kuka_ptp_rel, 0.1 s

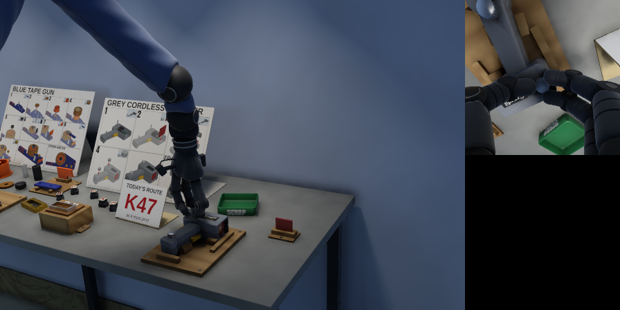R joints 129 11 132 109 32 22 133, 596 -672 887, 0 0 -100, 94 34 0, 8, tips 0 -20 158, 15 10 160, -15 10 160. Torso joints 635. Camera -708 -585 1520, 93 -14 -34, -17 -98 -5

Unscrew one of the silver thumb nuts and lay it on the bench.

PTP_REL {A1 -1.25, A2 -0.94, A3 -1.39, A4 -0.13, A5 2.34, A6 -0.56, A7 -10.39}
GRIP(0.0)
SET_thumb({thumb_x 0.0, thumb_y 1.1, thumb_z -0.2})
SET_index({index_x 0.0, index_y -1.4, index_z -0.1})
SET_middle({middle_x 0.0, middle_y -0.9, middle_z -0.2})
